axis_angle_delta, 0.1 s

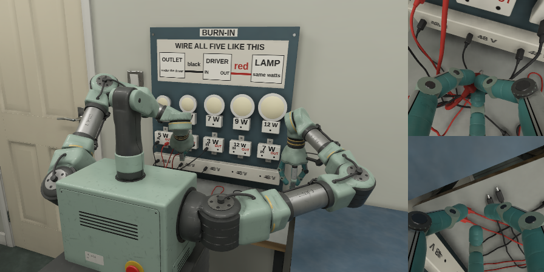R 509 -350 133, 12 -1 -99, -60 80 -8, 24, tips 0 -20 147, 17 10 147, -17 10 147. L 540 93 174, 64 23 -73, 63 -70 32, 4, tips 0 6 143, 11 -3 146, -12 -4 145. Base. Camera -505 -367 583, 91 32 -28, 34 -94 2

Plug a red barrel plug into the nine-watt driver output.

right position: 0.0 0.0 0.0; gripper: 2.4; thumb: 0.0 0.0 0.0; index: 0.0 0.1 0.0; middle: 0.0 0.1 0.0
left position: 3.9 0.2 0.0; rotation: -0.40 -0.70 0.60 20.0; gripper: 0.7; thumb: 0.0 -1.1 -0.7; index: -2.6 1.0 -1.8; middle: 2.4 1.0 -1.6
base: 0.0 0.0 0.0
